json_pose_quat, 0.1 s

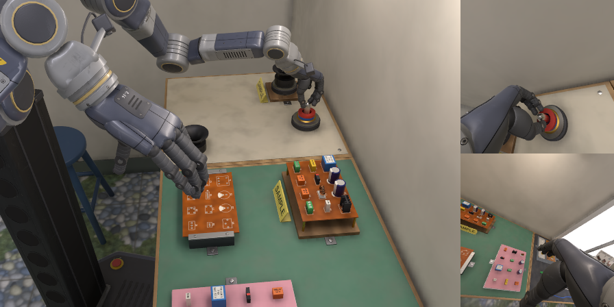R 356 -262 377, 0 0 -100, 100 0 0, 96, tips 15 -12 123, 21 106 124, 4 106 125, -13 107 122, -28 104 102. L 534 427 80, 0 -1 -100, -72 -70 0, 17, tips 16 -30 125, 24 -62 126, 6 -63 126, -10 -41 60, -21 -39 55. Base. Camera 555 -681 777, -18 75 -63, 98 21 -2
{"right": {"position": [0.356, -0.262, 0.377], "rotation": [0.000, -0.707, -0.707, 0.001], "gripper": 0.096, "thumb": [0.015, -0.012, 0.123], "index": [0.021, 0.106, 0.124], "middle": [0.004, 0.106, 0.125], "ring": [-0.013, 0.107, 0.122], "little": [-0.028, 0.104, 0.102]}, "left": {"position": [0.534, 0.427, 0.080], "rotation": [0.004, 0.921, -0.389, 0.004], "gripper": 0.017, "thumb": [0.016, -0.030, 0.125], "index": [0.024, -0.062, 0.126], "middle": [0.006, -0.063, 0.126], "ring": [-0.010, -0.041, 0.060], "little": [-0.021, -0.039, 0.055]}, "base": [0.000, 0.000, 0.000]}

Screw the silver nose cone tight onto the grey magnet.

{"right": {"position": [0.357, -0.262, 0.377]}, "left": {"position": [0.534, 0.427, 0.078], "rotation": [0.003, 0.983, -0.185, 0.000], "thumb": [0.015, -0.030, 0.125], "index": [0.024, -0.063, 0.126], "middle": [0.007, -0.063, 0.126], "ring": [-0.010, -0.040, 0.065], "little": [-0.021, -0.040, 0.058]}}
